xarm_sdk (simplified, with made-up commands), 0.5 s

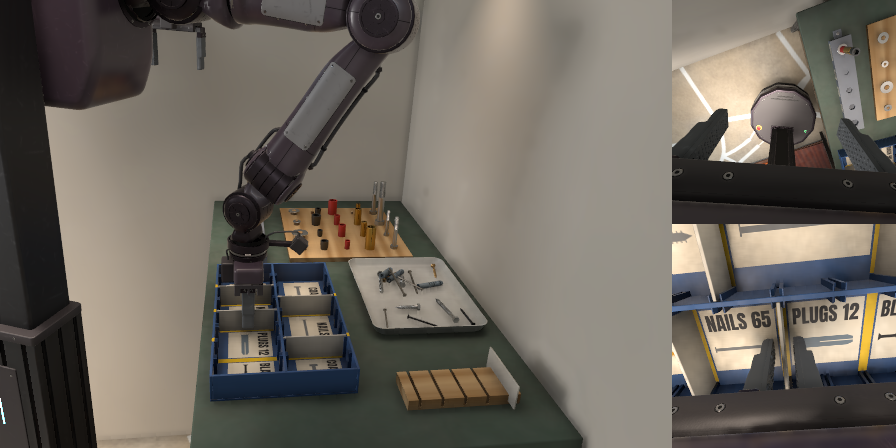R 53 -334 31, 0 0 -100, -92 -39 0, 18. L 510 35 396, 0 0 -100, 0 -100 0, 110. Base. Camera -765 -666 571, 90 20 -37, 24 -97 6
right.set_servo_cartesian([52.5, -333.7, 31.1, 179.8, 0.1, -66.9])
right.set_gripper_position(139)
left.set_servo_cartesian([510.5, 34.8, 396.2, -179.8, 0.1, 0.0])
left.set_gripper_position(850)
base.move(0.0, 0.0, 0.0)

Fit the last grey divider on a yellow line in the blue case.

right.set_servo_cartesian([52.5, -342.9, 79.4, 179.8, 0.2, -68.9])
left.set_servo_cartesian([510.4, 35.1, 396.3, -179.9, 0.1, 0.0])
base.move(0.0, 0.1, 0.0)
